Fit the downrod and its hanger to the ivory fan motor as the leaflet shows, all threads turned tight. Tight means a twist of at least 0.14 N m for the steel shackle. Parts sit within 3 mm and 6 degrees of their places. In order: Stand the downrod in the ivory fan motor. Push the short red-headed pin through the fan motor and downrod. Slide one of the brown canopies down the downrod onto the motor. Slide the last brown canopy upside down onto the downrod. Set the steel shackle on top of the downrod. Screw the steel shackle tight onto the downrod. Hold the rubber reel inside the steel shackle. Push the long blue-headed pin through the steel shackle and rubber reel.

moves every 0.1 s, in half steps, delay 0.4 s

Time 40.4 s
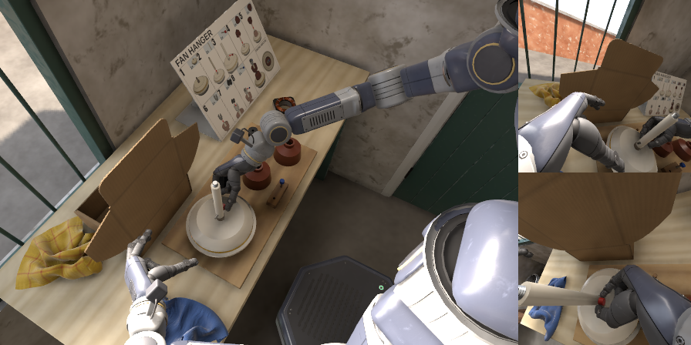C558 R482696349486554417422545543010t515528624i516561625m507545562r490542556l478542551e584646405 L457675311540555574588500453096t515512623i523394624m506394625r490460566l478461560e536658252

R542482568513500508500r500500502l500500502e558496521
R549480578524502513500m500500502r500500502e572498516
R555482583533502519500l500500502e585500509
R557482585538502523500r500500501e590498503
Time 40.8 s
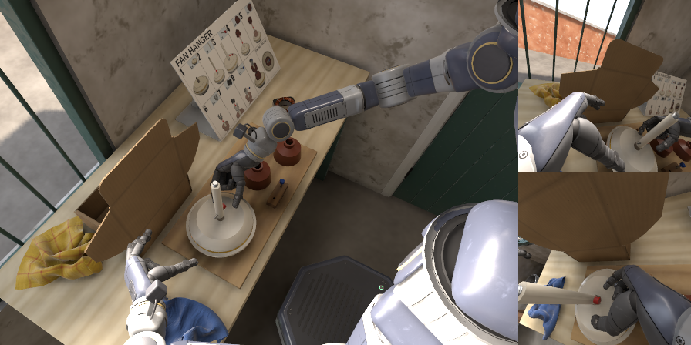C558 R485695354485555418421544543037t515511624i515582625m507544571r490541563l479539556e591646407 L457675311540554574588500453096t515512623i523394624m506394625r490460566l478461560e536658252

R556486580538502523500l501500502e588494497
R548504569533500519500
R538522554525500515500
R523534533516500509500
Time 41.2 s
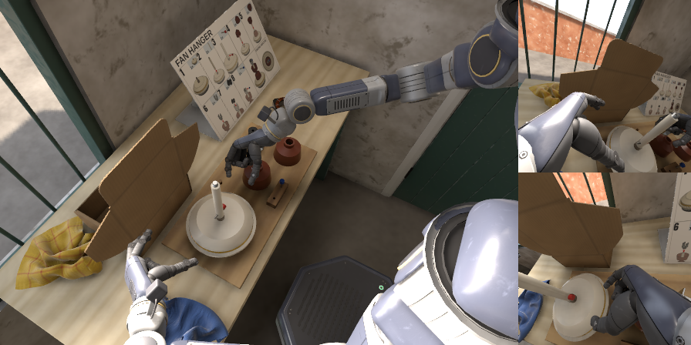C558 R494692370478566428419528551038t515510624i515582625m507544574r490540565l478539558e604646409 L457675311540554574588500453096t515512623i523394624m506394625r490460566l478461560e536658252

R509536513
R501522502501500502500
R502506499
hold
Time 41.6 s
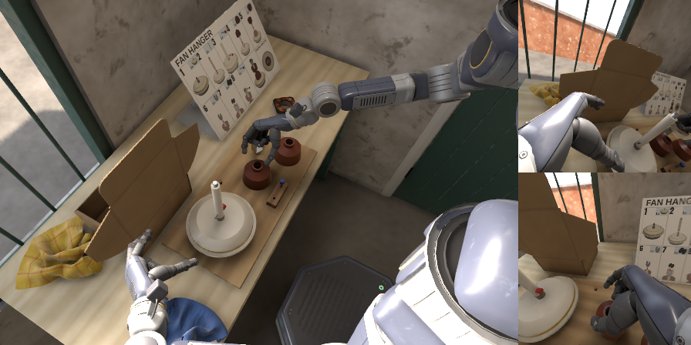C558 R503693386467577446417503555038t515510624i515582625m507544574r490540566l479539560e620645408 L457675311540555574588500453096t515512623i523394624m506394625r490460566l478461560e536658252

hold
R502514499t500505500i499496500
R500530500502500499500t500506500i499495500
R500534500i500495500
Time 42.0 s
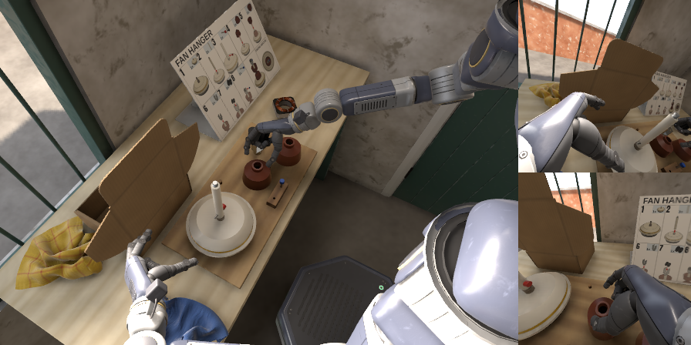C558 R504698388465578448417500555038t515510624i515582625m507544574r490540566l479539560e621645407 L457675311540555574588500453096t515512623i523394624m506394625r490460566l478461560e535658252

R502532499t500504500i500495500
R502530499t500503500i500495500
R502524499t500503500i500495500
R503514501t500503500i500495500
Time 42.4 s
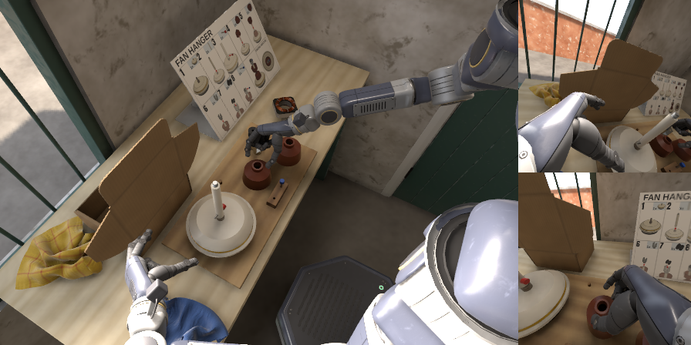C558 R504701388466579449417500555033t515514624i515579625m507544574r490540566l479539560e621646407 L457675311540555574588500453096t515512623i523394624m506394625r490460566l478461560e536658252

Rt500504500i500495500
R502500499i500495500
Rt500504500i500495500
Rt500504500i500495500
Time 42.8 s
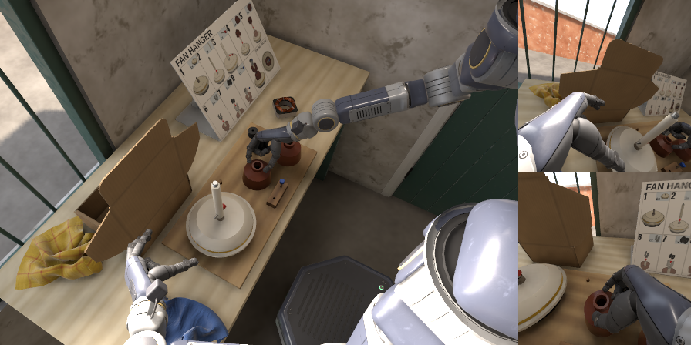C558 R504708388466579449417500555025t515518624i515573625m507544574r490540566l479539560e619646407 L457675311540555574588500453096t515512623i523394624m506394625r490460566l478461560e536658252

Rt500502500i500497499
Rt500508499i501492498m500500499r500500498l500500498
Rt501514497i502486496m500500497r500500497
Rt501516497i502485496l501500497
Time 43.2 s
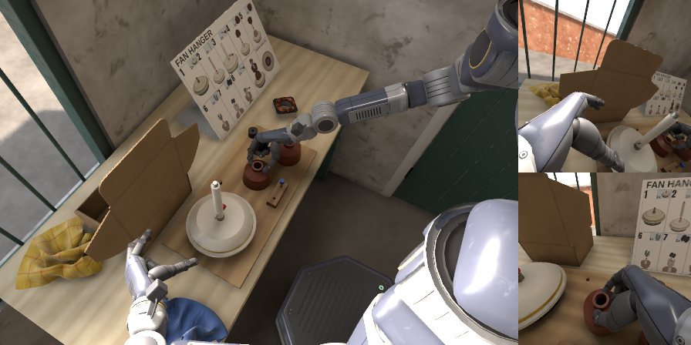C558 R504709388466579449417500555020t515521624i515568626m507544574r490540566l479539560e619647407 L457675311540555574588500453096t515512623i523394624m506394625r490460566l478461560e536658252

Rt501517496i502484495m500500497r500500497
R502496499m500500497r500500497l501500498
R502476499i502485496m500500497l500500498
R502448499t501514497i502487497m500500497r500500497l500500498
